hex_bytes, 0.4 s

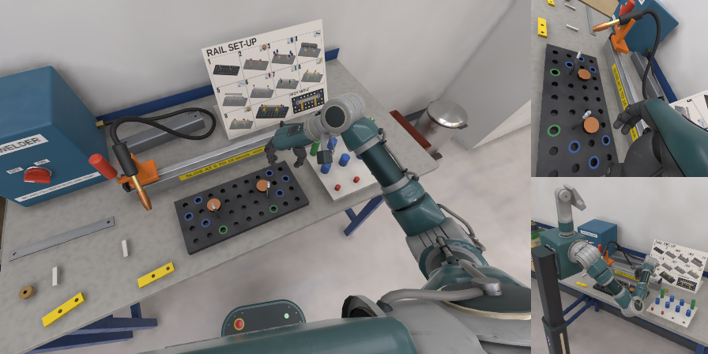R 54 555 377, 1 100 0, -97 1 26, 47, tips 15 16 124, 24 78 125, 6 78 125, -10 41 65, -22 40 59. Base. Head -9 59. Camera 700, 0 86 51, 100 0 0

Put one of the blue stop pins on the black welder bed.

54645581281380299282B800800800800800800800800800800800800800800800800800800800800
